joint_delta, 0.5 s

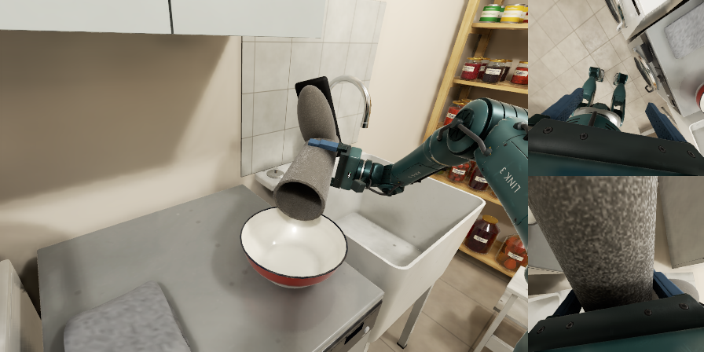R joints 21 106 -100 61 -88 -77 -61, 255 -804 1042, 97 -23 6, -1 23 97, 95. L joints 128 8 -81 96 -51 98 -86, 285 -45 1212, 0 0 -100, 0 -100 0, 110. Torso joints 396. Camera 298 -107 1350, 10 -88 -47, -99 -14 4

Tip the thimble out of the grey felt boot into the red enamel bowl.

R497612602640376523194490 L501501501500501500500500
